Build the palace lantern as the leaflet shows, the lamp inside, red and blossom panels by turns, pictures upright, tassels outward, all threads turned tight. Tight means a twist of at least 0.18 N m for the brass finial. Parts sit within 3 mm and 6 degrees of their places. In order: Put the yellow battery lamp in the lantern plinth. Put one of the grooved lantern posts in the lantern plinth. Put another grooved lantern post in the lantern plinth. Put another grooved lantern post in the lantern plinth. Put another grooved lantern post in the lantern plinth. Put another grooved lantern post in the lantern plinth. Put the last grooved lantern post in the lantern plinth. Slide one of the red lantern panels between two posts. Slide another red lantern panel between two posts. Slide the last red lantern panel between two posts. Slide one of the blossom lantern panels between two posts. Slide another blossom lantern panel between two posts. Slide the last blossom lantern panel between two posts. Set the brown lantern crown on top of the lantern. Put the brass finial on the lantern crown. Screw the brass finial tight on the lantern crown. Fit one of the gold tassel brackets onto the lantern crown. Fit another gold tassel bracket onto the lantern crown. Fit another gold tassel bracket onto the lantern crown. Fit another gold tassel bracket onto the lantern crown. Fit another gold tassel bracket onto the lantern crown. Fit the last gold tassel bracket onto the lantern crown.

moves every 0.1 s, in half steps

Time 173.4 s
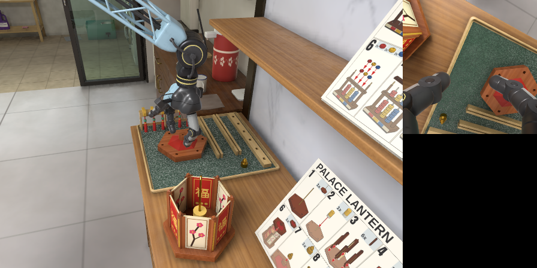C535 R489633446489599500435493575055t500460676i530625657m500538678r470622659e399505424

R510530630496452503500e526552562
R509536626496454501500e524556563
R505542625496456501500e522562565
R501546626494458501500e520566567
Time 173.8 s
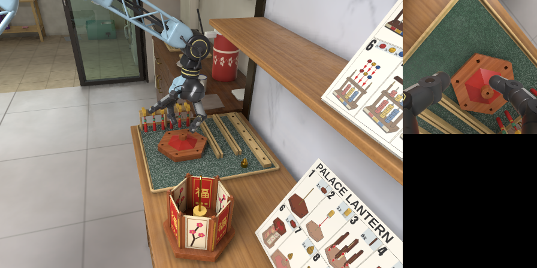C535 R491640473489599492413494550055t500460676i530625657m500538678r470622659e405518438

R498552620494460501500e519570568
R496560598494466501500e513570561
R493564572496476499500
R495560542498486498500
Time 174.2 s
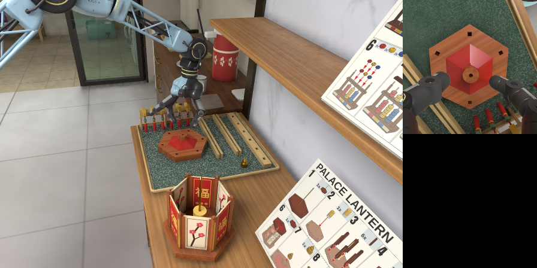C535 R490652494490598484404495527055t500460676i530625657m500538678r470622659e408532451

R497548519500494500500
R501530504
hold
hold
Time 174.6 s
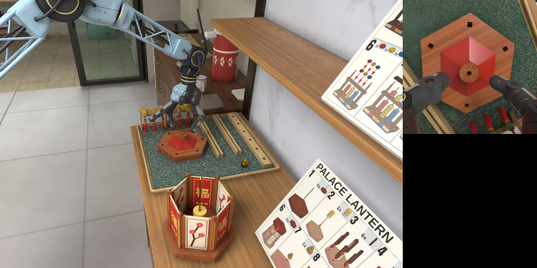C535 R490659497490598484403495525055t500460676i530625657m500538678r470622659e410537453

R500498498
hold
hold
R498516498
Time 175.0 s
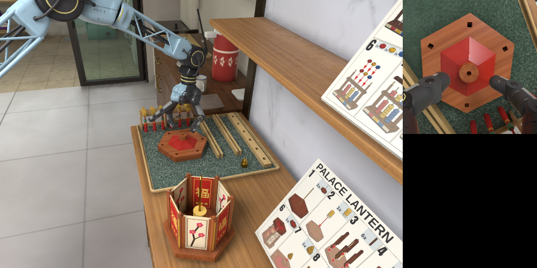C535 R489659497491598484403495525055t500460676i530625657m500538678r470622659e409536453

R495532497
R495542497
R498536498
R500522500
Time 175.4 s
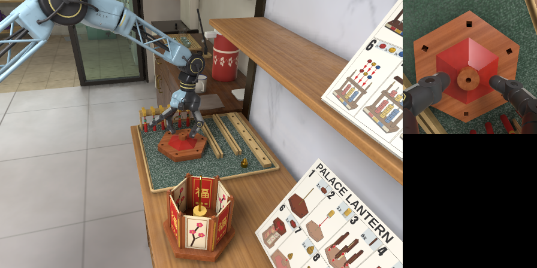C535 R489666496491598484403495525055t500460676i530625657m500538678r470622659e411539454

R500510500
hold
hold
R500502500t500501500m500499500r500503497
